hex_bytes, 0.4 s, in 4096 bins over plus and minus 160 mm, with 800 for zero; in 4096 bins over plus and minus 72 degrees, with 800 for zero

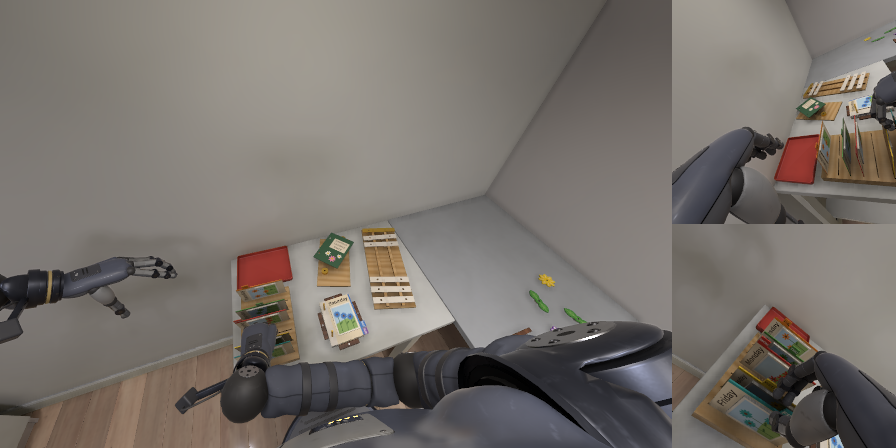R -192 635 154, -2 100 7, -28 -8 96, 13, tips 15 33 124, 23 61 125, 6 61 125, -10 40 66, -21 39 60. L -434 490 234, 23 97 8, -64 21 -74, 96, tips 15 12 123, 21 -106 124, 4 -106 125, -13 -107 122, -28 -104 102. Base. Camera 771, 0 74 68, 100 0 0

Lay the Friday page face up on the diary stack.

7FE7EB945800800800DDA800800800800800800800800800800800800800800800800800800800800800000800800800800800800800800800800800800800800800800800800
